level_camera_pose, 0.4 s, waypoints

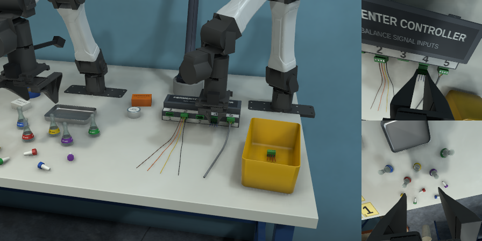R -332 401 888, 2 100 0, 97 -2 -24, 75. L 99 496 967, -1 100 0, 98 1 -18, 19. Camera 528, 1 46 89, 100 -1 0
R417600472502600500597498476075 L525624492499600500598501482019

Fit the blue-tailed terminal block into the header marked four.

L525624493499600500598501482009
